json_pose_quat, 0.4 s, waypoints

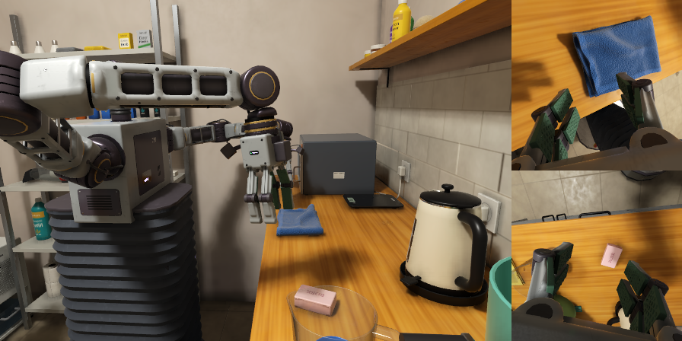R 540 -425 233, 13 -6 -99, 38 93 0, 76. L 570 212 121, 9 -40 -91, 0 -92 40, 66. Camera 565 -1004 434, -9 97 -21, 100 9 -3
{"right": {"position": [0.540, -0.425, 0.233], "rotation": [0.067, 0.193, 0.979, -0.015], "gripper": 0.076}, "left": {"position": [0.570, 0.212, 0.121], "rotation": [0.204, 0.978, 0.008, 0.042], "gripper": 0.066}}

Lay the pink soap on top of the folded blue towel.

{"right": {"position": [0.488, -0.443, 0.115], "rotation": [0.220, 0.187, 0.955, 0.072]}, "left": {"position": [0.543, 0.306, 0.212], "rotation": [0.058, 0.998, 0.004, 0.015], "gripper": 0.065}}
